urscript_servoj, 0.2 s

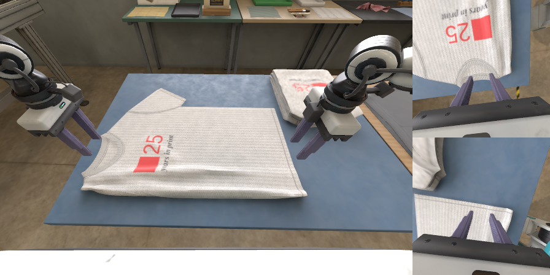R joints 109 60 -112 116 -84 81 -35, 405 -274 94, 0 0 -100, -100 2 0, 49. L joints 111 68 -115 110 -84 83 -51, 418 346 94, 0 0 -100, -100 2 0, 49. Torso joints 324. Base. Head 0 53. Camera 144 0 485, 60 0 -80, 0 -100 0
servoj([1.9032, 1.0539, -1.9565, 2.0281, -1.4664, 1.4130, -0.6157]) # right
rq_move(158) # right
servoj([1.9372, 1.1882, -1.9989, 1.9204, -1.4738, 1.4447, -0.8923]) # left
rq_move(158) # left
set_torso([0.324])
set_base([0.000, 0.000, 0.0000])
set_head([-0.0010, 0.9213])

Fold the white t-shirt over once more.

servoj([1.8605, 0.9728, -1.9407, 1.8768, -1.4579, 1.3957, -0.6853]) # right
servoj([1.8861, 1.0836, -1.9801, 1.7643, -1.4545, 1.4143, -0.9472]) # left
